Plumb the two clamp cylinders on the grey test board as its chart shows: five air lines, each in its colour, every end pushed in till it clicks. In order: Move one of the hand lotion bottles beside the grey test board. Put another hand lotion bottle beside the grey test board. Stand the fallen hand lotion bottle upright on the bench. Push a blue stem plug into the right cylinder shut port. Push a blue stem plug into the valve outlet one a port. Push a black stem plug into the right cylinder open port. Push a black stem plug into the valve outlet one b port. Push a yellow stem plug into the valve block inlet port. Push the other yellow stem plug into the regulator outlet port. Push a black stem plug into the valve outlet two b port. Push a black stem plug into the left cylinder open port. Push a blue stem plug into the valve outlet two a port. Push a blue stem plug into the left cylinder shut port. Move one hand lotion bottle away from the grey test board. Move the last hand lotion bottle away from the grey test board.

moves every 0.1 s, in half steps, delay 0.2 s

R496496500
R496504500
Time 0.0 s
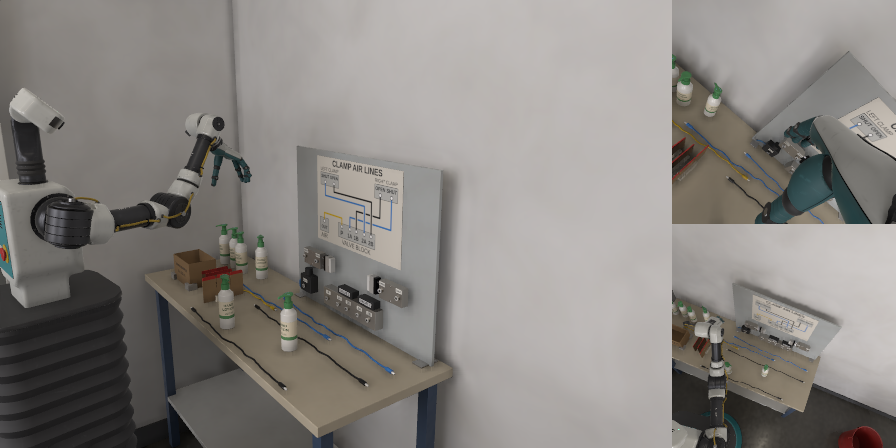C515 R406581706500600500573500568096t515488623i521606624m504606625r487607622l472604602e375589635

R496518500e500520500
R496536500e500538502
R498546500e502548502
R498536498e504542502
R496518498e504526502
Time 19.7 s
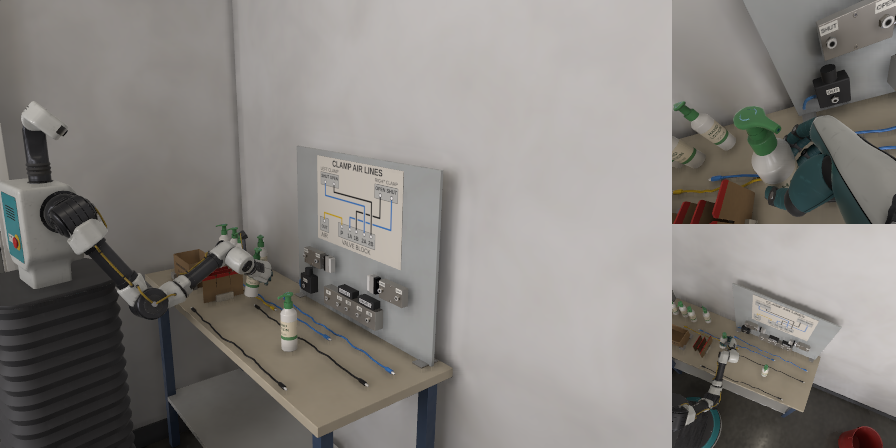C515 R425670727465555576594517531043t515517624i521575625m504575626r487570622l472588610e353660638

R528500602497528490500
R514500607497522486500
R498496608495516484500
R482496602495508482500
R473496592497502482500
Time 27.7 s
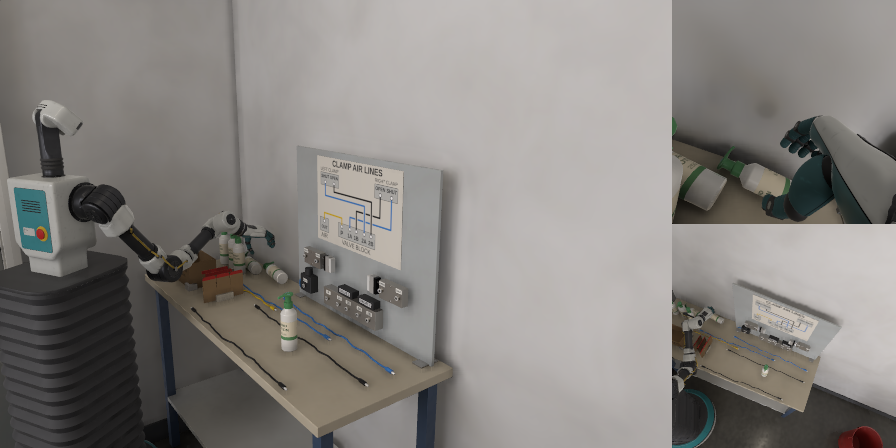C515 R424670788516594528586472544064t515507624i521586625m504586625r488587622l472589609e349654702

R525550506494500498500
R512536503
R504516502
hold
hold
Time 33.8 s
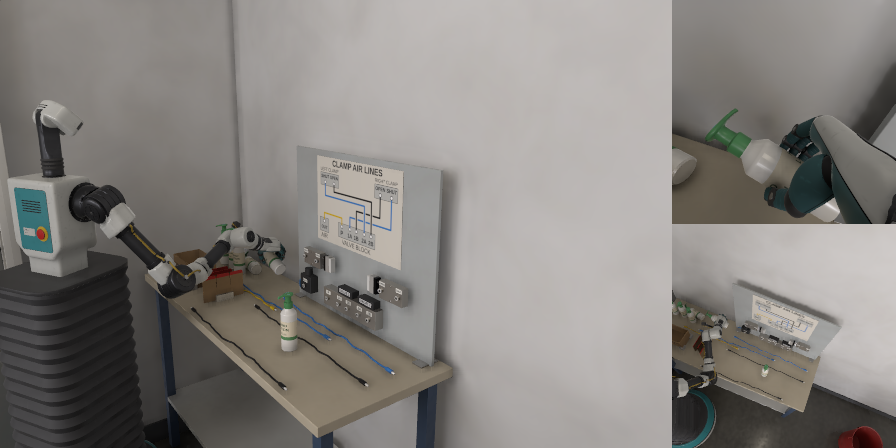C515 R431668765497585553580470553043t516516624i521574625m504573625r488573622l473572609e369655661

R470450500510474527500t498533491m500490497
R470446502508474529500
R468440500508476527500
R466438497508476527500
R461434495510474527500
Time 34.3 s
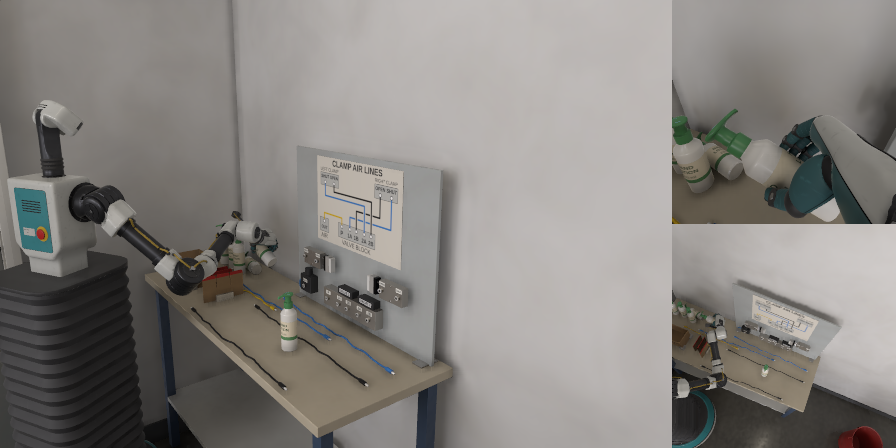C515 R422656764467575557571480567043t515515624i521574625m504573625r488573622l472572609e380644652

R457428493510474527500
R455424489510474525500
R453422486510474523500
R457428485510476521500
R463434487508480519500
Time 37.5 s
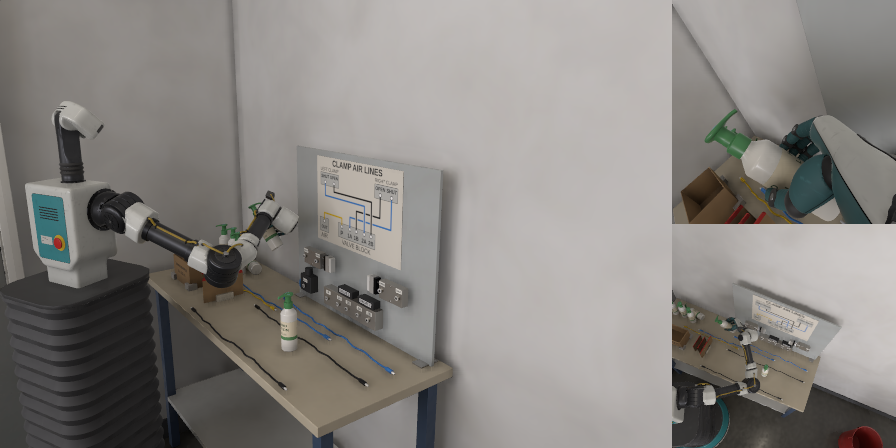C515 R438628724430550551555491583043t514515624i521574625m504573625r488573622l472572609e420625609

B487459489
B487458489
B487457489
B487456489
B486455488
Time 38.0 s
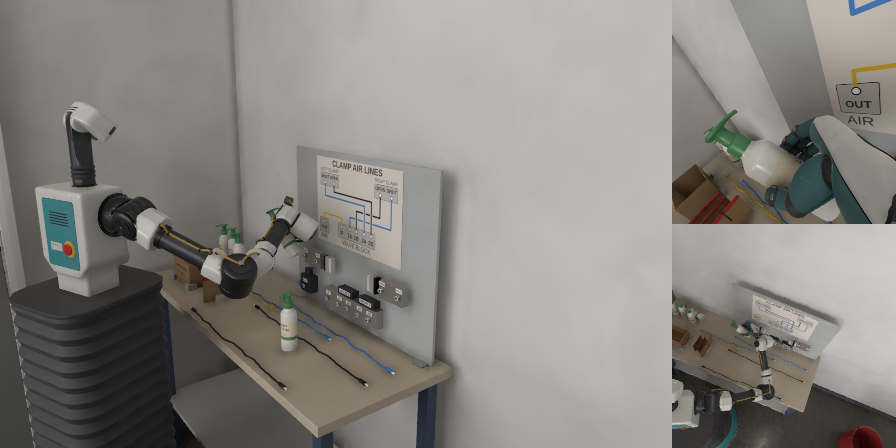C515 R457628702432550554558491581043t515516624i521574625m504573626r488573622l472572609e434625587

B486454488
B486454488
B486453488
B485453488
B485454488
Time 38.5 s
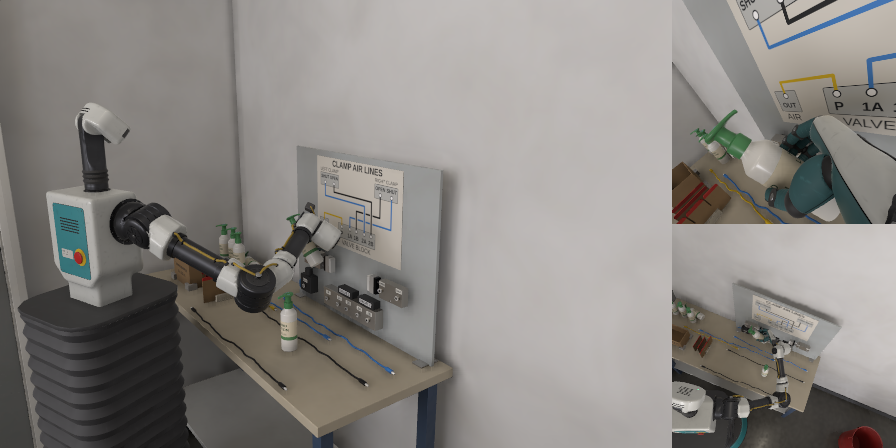C515 R477628677435550557562491578043t515516624i521574625m504573626r488573622l472572609e449625564

B485453487
B486453487
B486454488
B486454488
B486455488
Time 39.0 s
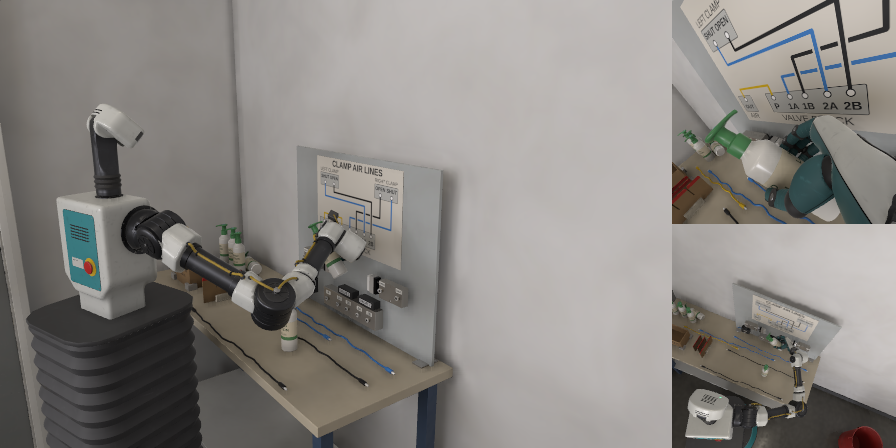C515 R496628651437550560565491575043t515516624i521574625m504573626r488573622l472572609e463625539

B486455488
B487457489
B487457489
B487459489
B488460490
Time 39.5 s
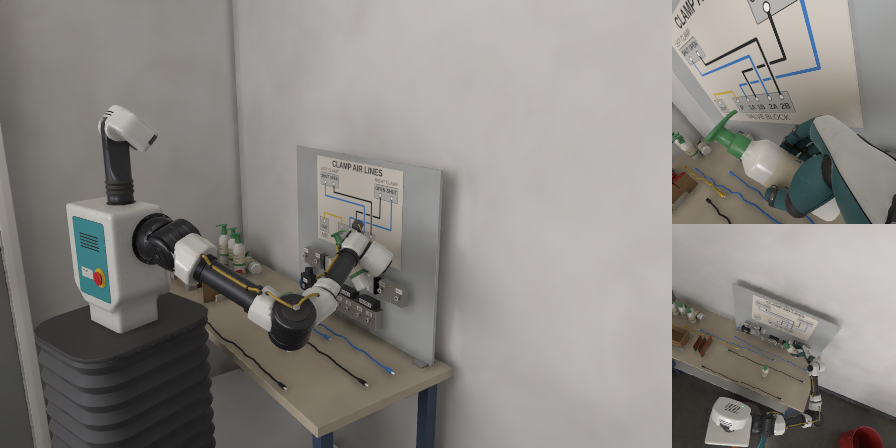C515 R513628625440550563568491573043t515516624i521574625m504573626r488573622l472572609e475625515

B488461490
B489462490
B489464490
B490466491
R496494502500500500500 B490468492
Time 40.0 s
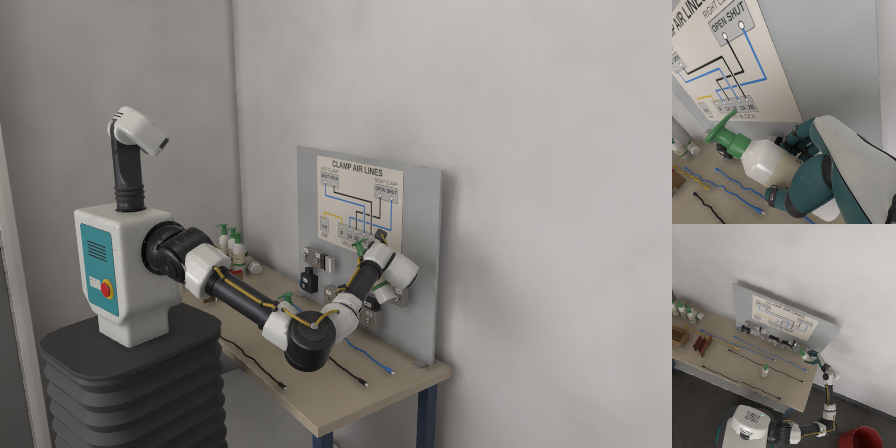C515 R527628602442550565571491570043t515516624i521574625m504573626r488573622l472572609e485625493

B491469492
B491471493
B492473493
B492476494
B493478494
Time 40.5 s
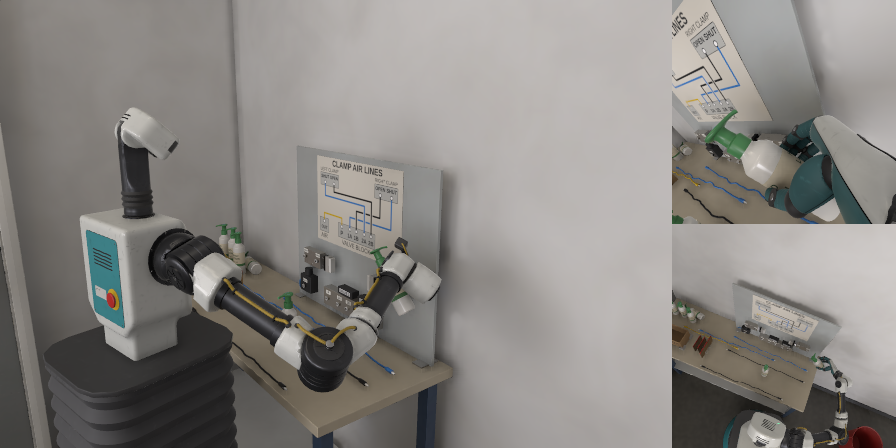C515 R537628583444550566573491568043t515516624i521574625m504573626r488573622l472572609e492625476

B494480495
B495482495
B495485496
B496487496
B497489497
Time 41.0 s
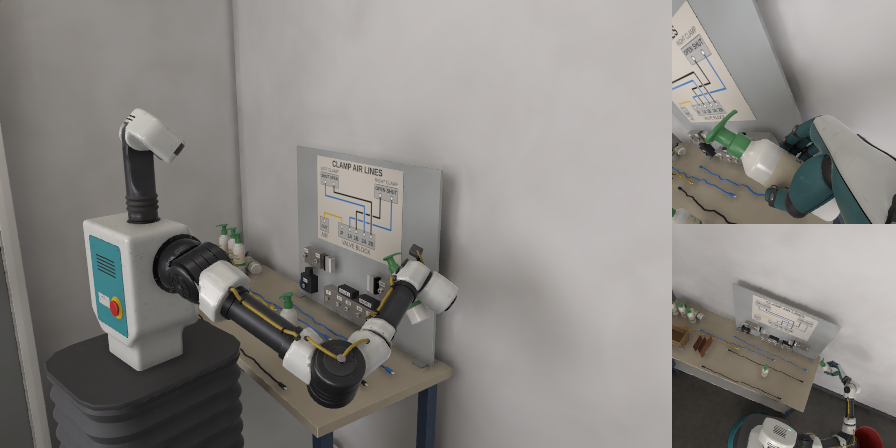C515 R544628570446550568574491566043t515516624i521574625m504573626r488573622l472572609e496625465

B498492498
Rt501533491m500491498l499498500 B498494499
hold
hold
Rl501497500
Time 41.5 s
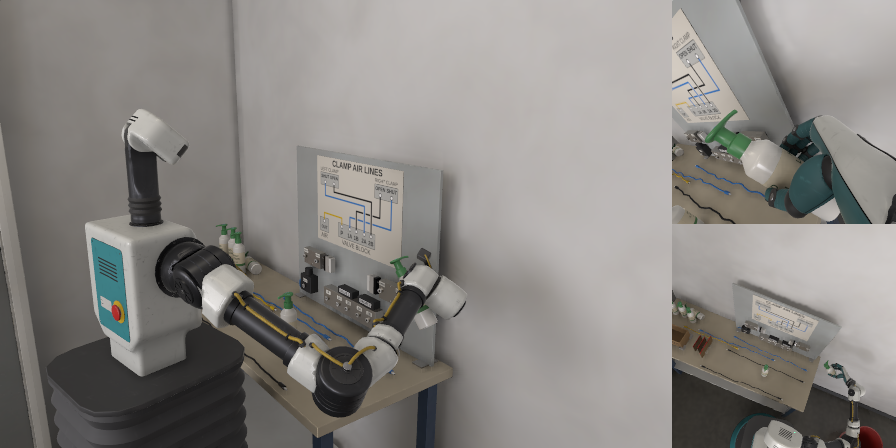C515 R547628565446550568575491566043t515516624i521574625m504573626r488573622l472572609e498625461

hold
hold
hold
R499512514508504503500
R498532530517506507500
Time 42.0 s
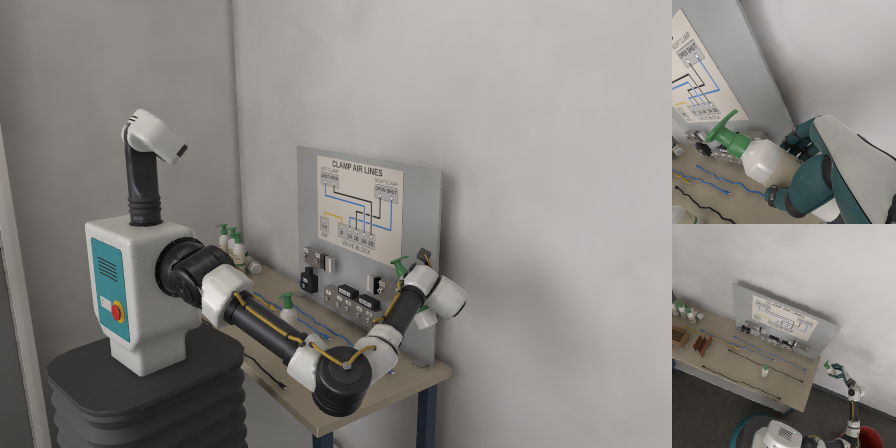C515 R547628565446550568575491566043t515516624i521574625m504573626r487573622l472572610e498625461

R498554546523510510500
R498562554527514510500
R496570556529516514500
R496574554529518514500
R500578550529520516500
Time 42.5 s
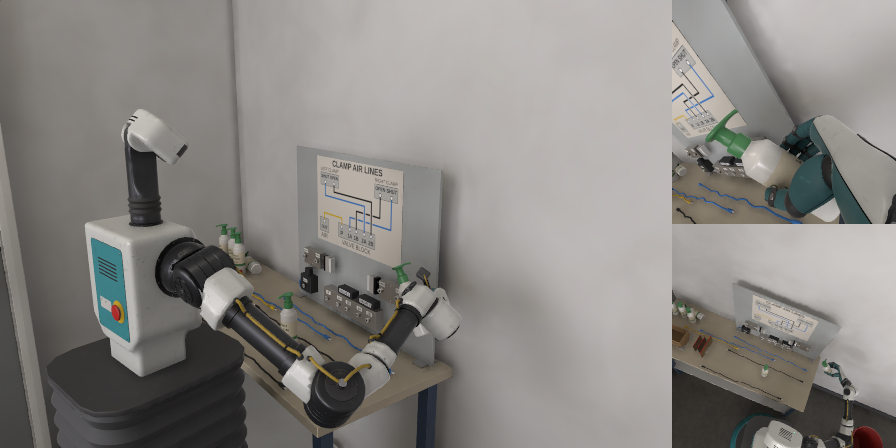C515 R547639575449534579580486558043t515516624i521574625m504573626r487573622l472572610e491641471

R502578546527520516500
R503574542525520518500
R503570536526518520500
R502562528526516520500
R503552518525512518500
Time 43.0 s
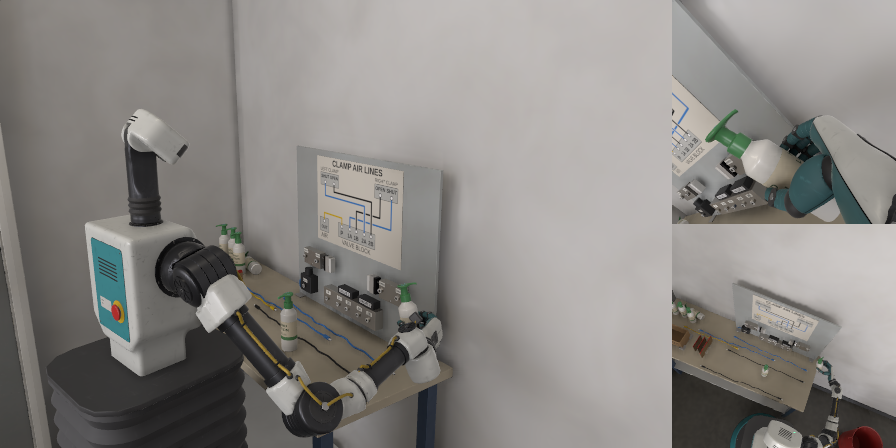C515 R548658587460506592591487540043t515516624i521574625m504573626r487573622l472572610e482655485

R505548508519510513500
R502552502513506507500
R500544500506504504500
R496530500
R496512500
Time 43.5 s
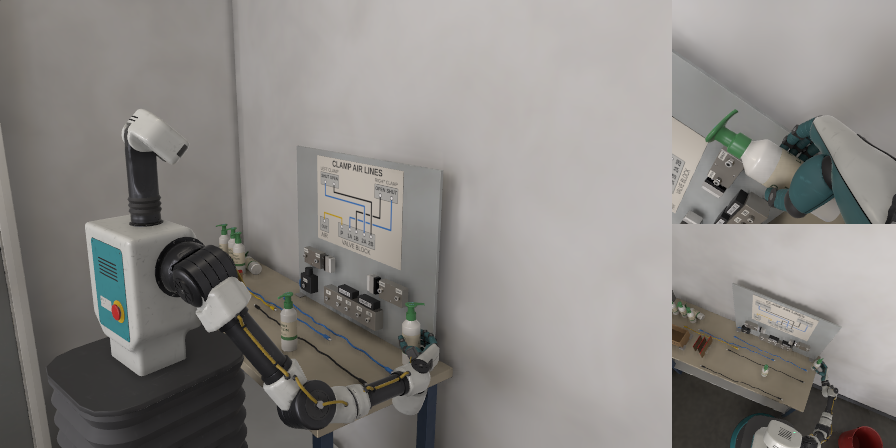C515 R550673591469485594595492530043t515516624i521574625m504573626r487573622l472572610e481657495

hold
hold
hold
hold
R496502500
R496508502
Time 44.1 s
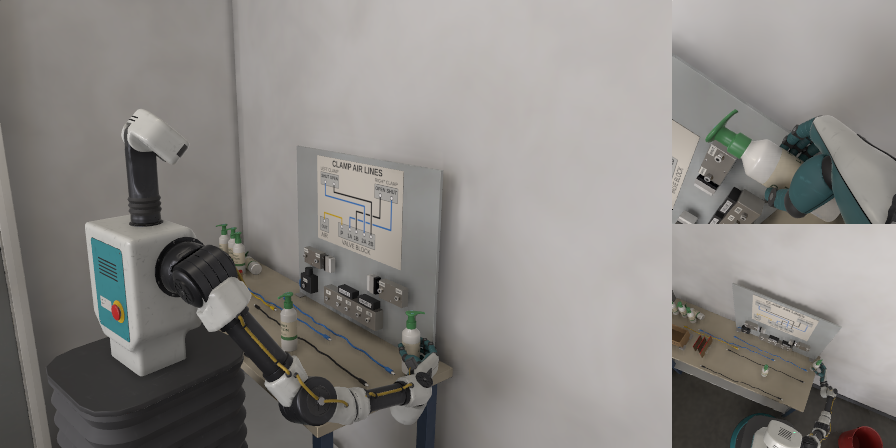C515 R550676591470485594595492530043t515516624i521574625m504573626r487573622l472572610e481657496

R496512502498500502500
R498508502t499533491i500483496r501496499
R498508500
R496504500500498500500
R496502500
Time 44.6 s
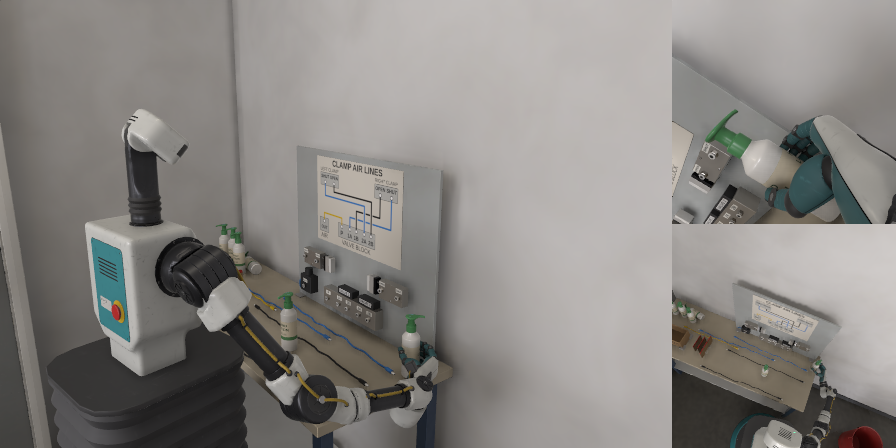C515 R550680591470485594595494530043t514516624i521574625m504573626r488574622l472572610e481657498

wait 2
Rt499525494i500487497m500493498r500497500l500498500
Rt499509499i500496499m500498499r500499500l500499500
Rt500499500i500501500m500501500r500501500l500501500
Rt500497500i500503500m500503500r500503500l500503500
Rt499496500i500505500m500505500r500505500l500505500
Rt499486499i500516499m500517499r500515500l499520498
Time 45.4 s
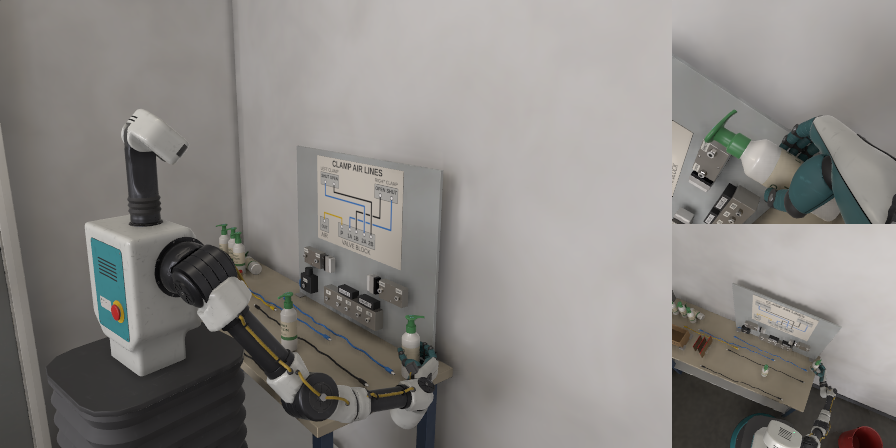C515 R550680591469485594595494530047t515514624i521576625m504575626r488575622l473573610e482657499

Ri500520499m500516499r500515500l500519498
Rt500493500i500511500m500510500l500512498
Ri500501500
hold
hold
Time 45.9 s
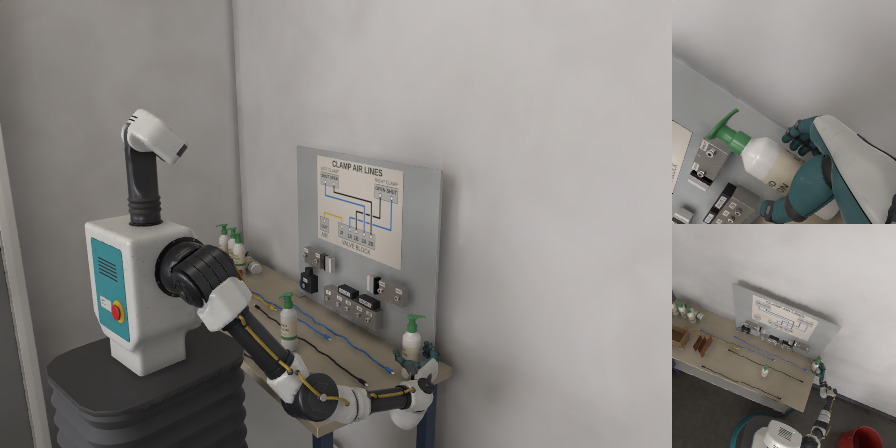C515 R550680591469485594595494530078t514501624i521595625m504592625r488591622l472594608e482657499

hold
R498496496
R501494488498502500500
R504492476
R507484461
R510474453
R512464449
